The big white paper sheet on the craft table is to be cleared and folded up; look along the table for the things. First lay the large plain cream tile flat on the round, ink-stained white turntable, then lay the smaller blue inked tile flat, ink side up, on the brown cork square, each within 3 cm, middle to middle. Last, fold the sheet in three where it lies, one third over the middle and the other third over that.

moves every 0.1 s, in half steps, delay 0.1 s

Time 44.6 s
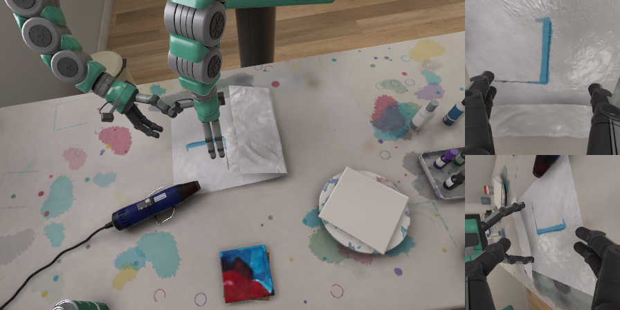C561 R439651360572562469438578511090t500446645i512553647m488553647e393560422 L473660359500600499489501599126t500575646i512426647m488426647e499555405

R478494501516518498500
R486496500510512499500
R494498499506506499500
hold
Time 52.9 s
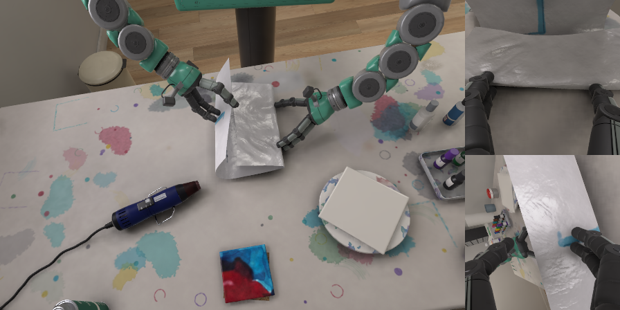C561 R482643362570564468442577527075t500453646i512545646m488545647e422548421 L518671367415553496500508600126t500575645i512426646m488426647e592583404

R550528503t500496500i500499500m500499500
R542534506t500502500i500492499m500493499
R532534504i500498500m500499500
R524532503t500510499i500494500m500494500
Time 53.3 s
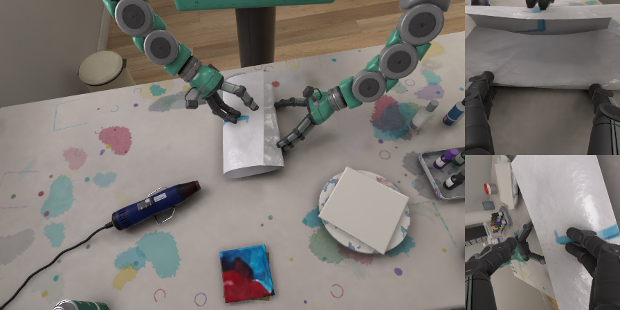C561 R494649363570564468442577527064t500457646i512538646m488538646e428555418 L518671367415553496500508600126t500575645i512426646m488426647e592583405

R512520502t500502500i500502500m500502500
Ri500502500m500502500
hold
hold
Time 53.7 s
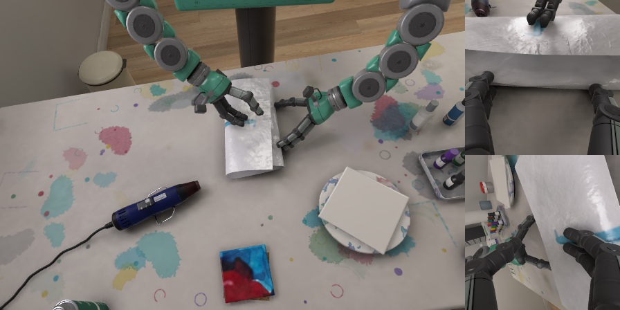C561 R496653363570564468442577527059t500461645i512537646m488538646e428557418 L518671367415553496500508600126t500575645i512426646m488426647e592583405

hold
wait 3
L518494500
L536482501
L533448498
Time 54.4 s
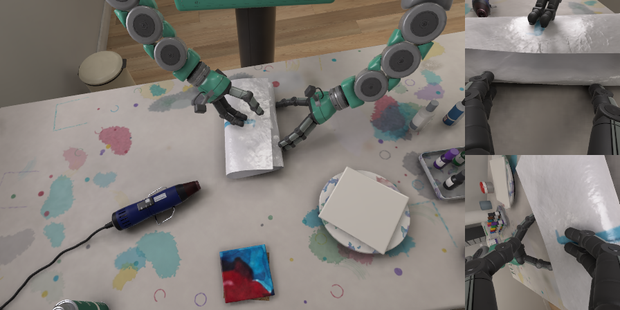C561 R496653363570564468442577527061t500460645i512538646m488539646e428557418 L522670367415553496500508600126t500575645i512426646m488426647e595582405

L515416496
L501398496502502500500
L492398497502504500500
L470412496
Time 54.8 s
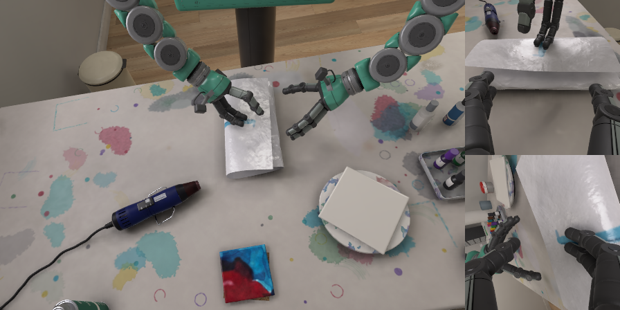C561 R496653363570564468442577527061t500460645i512538646m488539646e428557418 L523654367416554497501507600126t500575645i512426646m488426647e597571408

L450436497500502498500
L432466499501502496500
L421488500
L423510500500500498500
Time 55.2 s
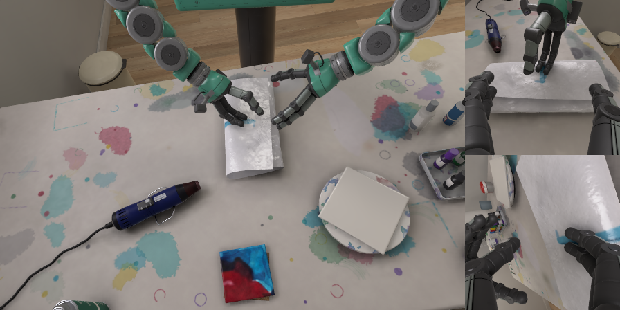C561 R496653363570564468442577527061t500460645i512538646m488539646e428557418 L513642366417556498503507600126t500575645i512426646m488426647e591559409

L434528499499500496500
L458546498
L480558499
L496564499500498500500
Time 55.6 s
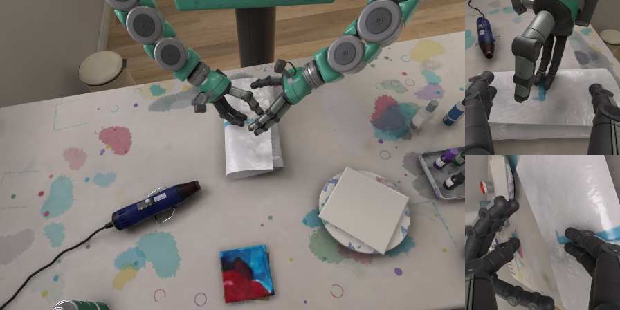C561 R496653363570564468442577527061t500460645i512538646m488539646e428557418 L501651366418557498503507600126t500575645i512426646m488426647e580565405

L498568502
L500570502
L500566500
L500558500
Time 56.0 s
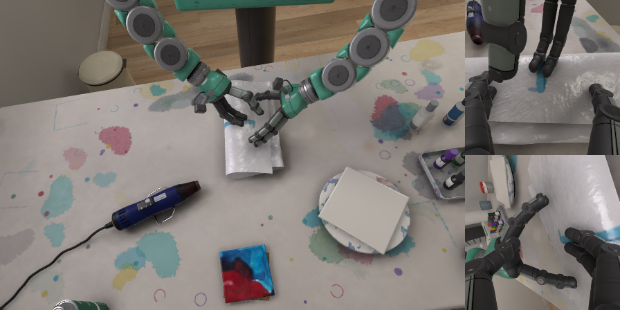C561 R496653363570564468442577527062t500460645i512538646m488539646e428557418 L501663366418557498503507600126t500575645i512426646m488426647e579573403

L500548500
L502536500
R498498500t500497500i500503500m500503500 L502526498
R490488501497494504500t500492500i500509500m500508500 L500514498
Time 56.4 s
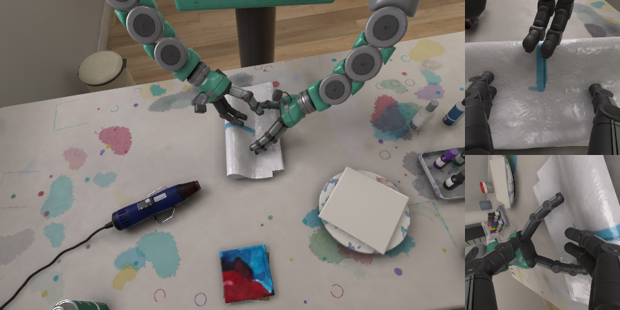C561 R496653363570564468442577527062t500460645i512539646m488539646e428557418 L501672366418557498502507600126t500575645i512426646m488426647e577581401

R478478499493486505500t500487500i500514500m500513500
R472474498489478509500t500483500i500517500m500517500
R472476498485472510500t500483500i500518500m500518500
R478480499485468510500t500481500i500517500m500518500 Lt500499501
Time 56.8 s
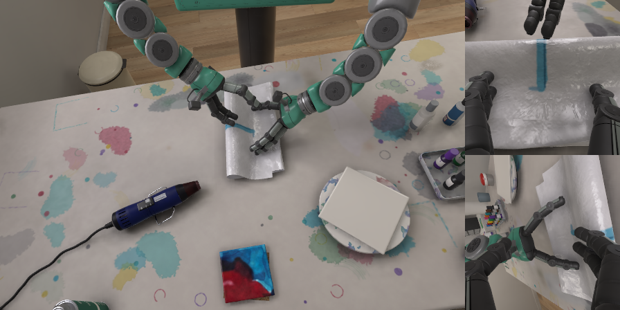C561 R492648363570566472436575516093t500445646i512554647m488554647e428553418 L501672366418557498502506600126t500576645i512426646m488426647e577582401

R484488498484468512500t500485501i500513501m500513501
R492496501484466512500i500511500m500511500
R494498501484466512500t500494499
R494498499484468512500t500497499 Lt500498500
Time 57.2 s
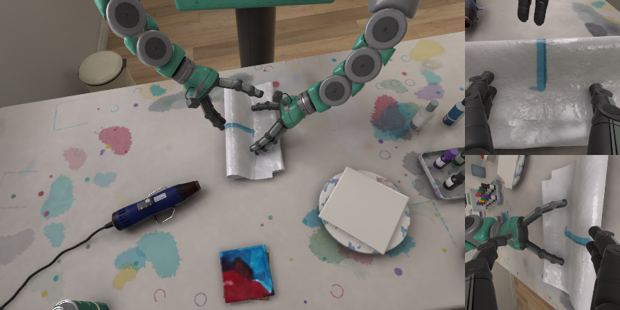C561 R489646363570569481429570491126t500427647i512573647m488573647e430549416 L501672366418557499502506600126t500576646i512426646m488426647e577582401

R496498499484468512500
R498502500484466512500
R498502500482466512500 Lt500498501
R500500500482468512500
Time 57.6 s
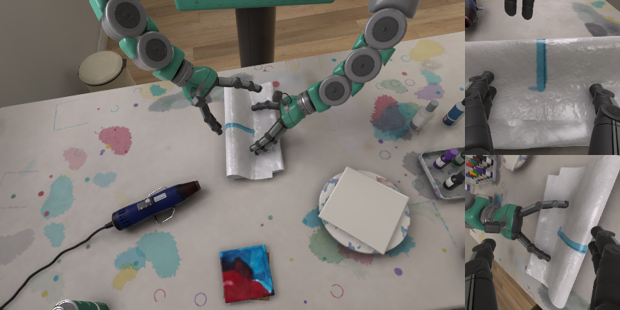C561 R488646364567573489428561467126t500424645i512574647m488574647e433548413 L501672366418557498502506600126t500576645i512426646m488426646e577582401

R500500500484468512500t500501500
R500502500484468512500
R500506502484466512500
R502506502484466512500
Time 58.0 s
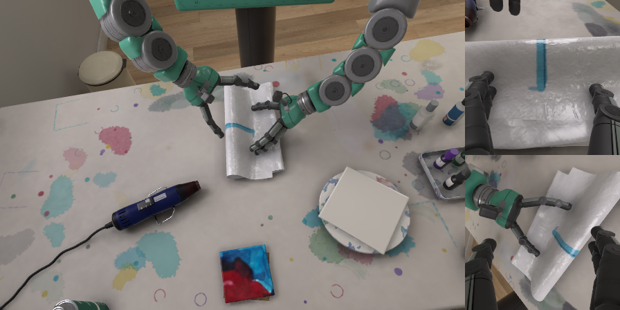C561 R488647364562578495434549444126t500425646i512574647m488574647e437546411 L501672366418557498502506600126t500576645i512426646m488426646e577582401

R502506502484468512500
R502504502484468512500 Lt500497501
R502504500484468512500
R502506500484466512500
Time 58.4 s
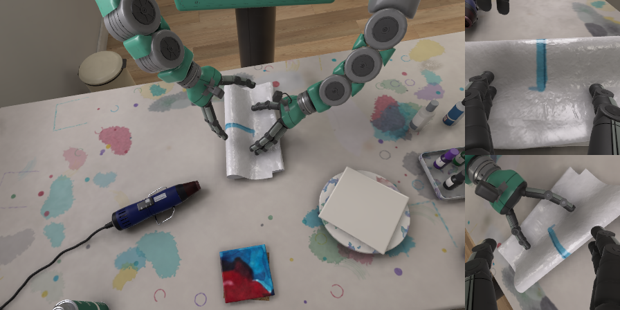C561 R488648365556583500446537424126t500425645i512574647m488574647e442546409 L501672366418557498502506600126t500576645i512426646m488426646e577582401

R504506501484466512500
R502506502482466512500 Lt500497502
R502508502482468512500
R502508502484468512500
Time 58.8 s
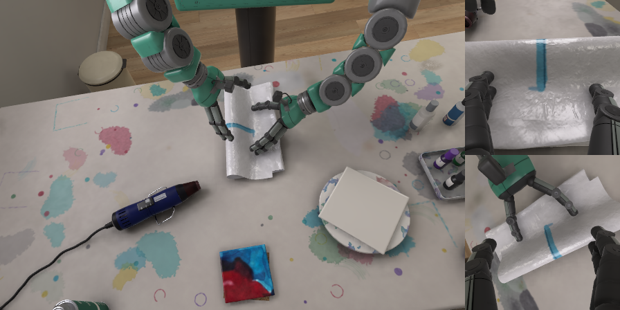C561 R488649365548587502464522410126t500425645i512574647m488574647e448544408 L501672366418557499502506600126t500575645i512426646m488426646e577582401

R504508503484468512500
R504510503484468512500
R503510504484468512500
R502512502484466512500 Lm500500501
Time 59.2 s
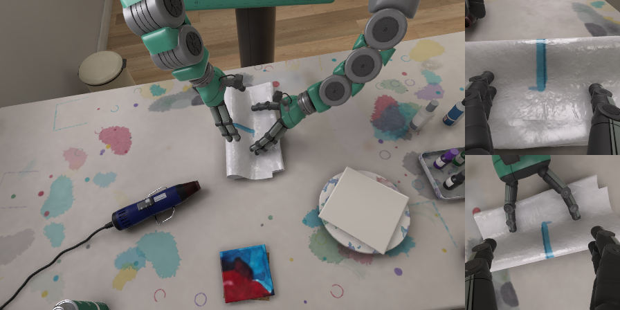C561 R489651365540592503484510402126t500425645i512574647m488574647e453543409 L501672366418557499503506600126t500575646i512426646m488426646e577582401

R502516502484468512500
R504532501484472512500
R504548501489480509500 Lt500497501
R498560500493488505500
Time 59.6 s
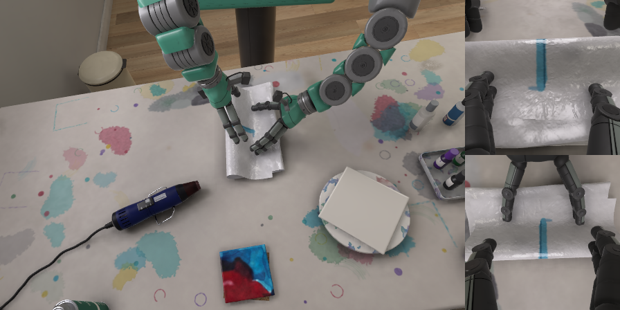C561 R489658366532595500507498400126t500425645i512574647m488574647e460546409 L501672366418557498502506600126t500575646i512426646m488426647e577582401

R490564499
R478556501 Lm500501499
R467542502 Lt500497501
R460524501
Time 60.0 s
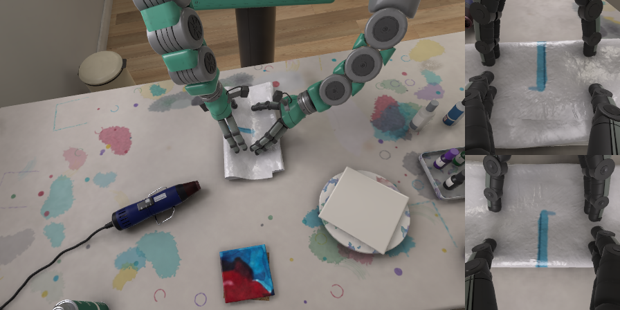C561 R486668366531595500509497400126t500425645i512574647m488574647e458552406 L501672366418557498502506600126t500575646i512426646m488426647e577582401

R460512499
R470508498
R484510500
R494514501
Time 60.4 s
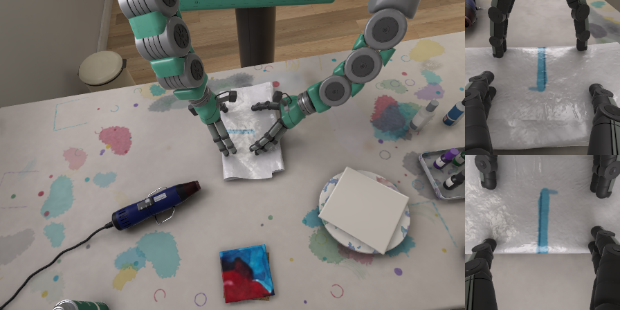C561 R479671366531595499509496400126t500425645i512574647m488574647e452555404 L501672366418557499503506600126t500575645i512426646m488426646e577582400

R498516500m500500499 Lm500501501
Rt500499500
hold
hold
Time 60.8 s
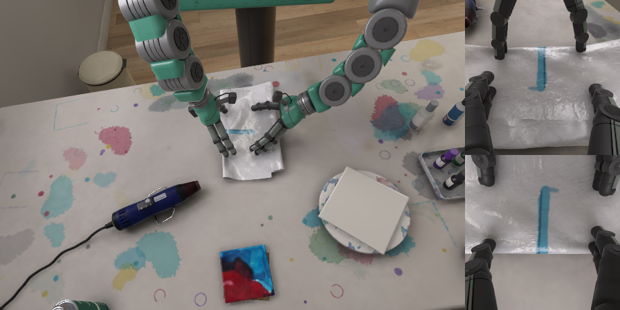C561 R479672366531595500510497401126t500424645i512574647m488574646e452556404 L501672366418557499503506600126t500575645i512426646m488426646e577582401

hold
Lt500496501
R498508502t500501500m500500501
hold
Lm500502501
hold
